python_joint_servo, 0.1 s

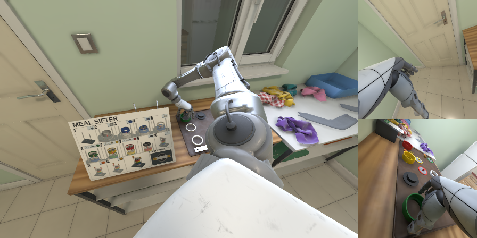R joints 67 79 -101 74 -84 89 -16, 451 -580 32, 0 0 -100, -92 -39 0, 61, tips 10 -2 134, 16 104 135, 7 47 80, -10 44 72. L joints 14 81 20 132 80 -94 42, 490 449 372, 0 0 -100, -100 0 0, 104, tips 9 10 133, 25 -112 135, 6 -113 135, -11 -113 131. Torso joints 704. Base. Head -51 45. Camera 105 -64 625, 44 -55 -71, -78 -62 0
right.servo_j([1.166, 1.374, -1.771, 1.297, -1.466, 1.555, -0.284])
right.gripper.move(0.061)
right.move_thumb(0.010, -0.002, 0.134)
right.move_index(0.016, 0.104, 0.135)
right.move_middle(0.007, 0.047, 0.080)
right.move_ring(-0.010, 0.044, 0.072)
left.servo_j([0.249, 1.417, 0.351, 2.307, 1.397, -1.643, 0.738])
left.gripper.move(0.104)
left.move_thumb(0.009, 0.010, 0.133)
left.move_index(0.025, -0.112, 0.135)
left.move_middle(0.006, -0.113, 0.135)
left.move_ring(-0.011, -0.113, 0.131)
torso.move(0.704)
base.move(0.000, 0.000, 0.000)
head.move(-0.898, 0.787)

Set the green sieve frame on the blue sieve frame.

right.gripper.move(0.055)
right.move_thumb(0.011, 0.002, 0.134)
right.move_index(0.016, 0.099, 0.135)
right.move_middle(0.007, 0.047, 0.081)
head.move(-0.895, 0.786)
